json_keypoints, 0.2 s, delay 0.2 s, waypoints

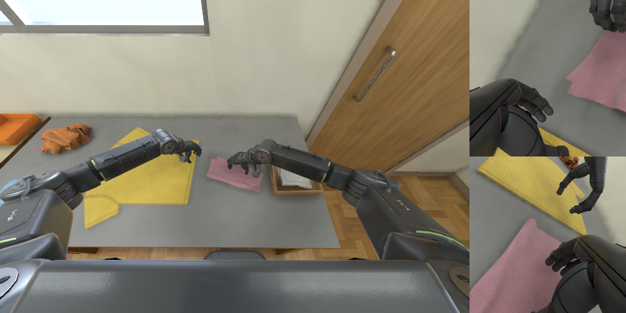R 488 -15 833, 0 1 -100, 41 91 1, 65, tips 12 1 104, 17 78 105, 4 78 105, -10 78 102, -23 78 90. L 540 189 852, -7 5 -100, -82 57 9, 40, tips 12 -13 104, 18 -66 105, 3 -66 105, -11 -65 102, -23 -67 92. Base. Head 0 54. Camera 127 1 1445, 58 0 -82, 0 -100 0
{"right": {"points": [487.7, -16.7, 953.0, 470.7, -54.0, 832.5, 505.2, 23.4, 833.5], "thumb": [12.4, 0.8, 104.2], "index": [17.3, 77.9, 104.8], "middle": [3.5, 78.3, 105.2], "ring": [-10.5, 78.4, 102.3], "little": [-22.7, 78.4, 90.5]}, "left": {"points": [548.1, 182.4, 971.4, 515.7, 206.0, 854.4, 564.7, 171.6, 849.3], "thumb": [12.5, -13.3, 104.3], "index": [17.7, -66.2, 105.1], "middle": [3.4, -65.7, 105.3], "ring": [-11.0, -65.5, 102.4], "little": [-23.3, -67.2, 92.1]}, "base": [0.0, 0.0, 0.000], "head": [0.001, 0.950]}

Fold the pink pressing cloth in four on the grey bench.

{"right": {"points": [493.6, 1.6, 927.8, 479.7, -36.7, 807.1, 508.5, 43.8, 808.5], "thumb": [12.4, 0.9, 104.2], "index": [17.3, 77.9, 104.7], "middle": [3.5, 78.2, 105.3], "ring": [-10.5, 78.6, 102.3], "little": [-22.8, 79.5, 90.4]}, "left": {"points": [548.5, 183.1, 971.5, 515.3, 205.5, 854.5, 564.8, 171.5, 849.4], "thumb": [12.2, -13.5, 104.3], "index": [17.7, -66.6, 105.0], "middle": [3.4, -64.6, 105.4], "ring": [-10.9, -65.2, 102.4], "little": [-23.2, -67.0, 92.0]}, "base": [0.6, 0.0, 0.000]}
